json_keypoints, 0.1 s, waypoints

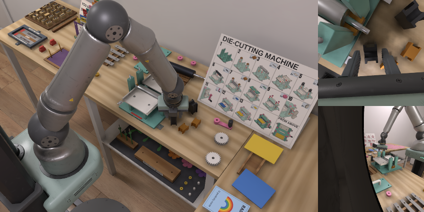R 453 -148 53, 21 15 -97, 60 -80 0, 41. Camera -168 -634 981, 50 45 -74, 63 -78 -5
{"arm": {"points": [427.8, -166.9, 169.1, 434.6, -124.0, 53.2, 471.0, -173.0, 53.2]}}

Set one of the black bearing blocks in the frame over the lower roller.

{"arm": {"points": [427.6, -167.1, 166.2, 434.9, -124.0, 50.4, 471.0, -173.2, 50.4]}}
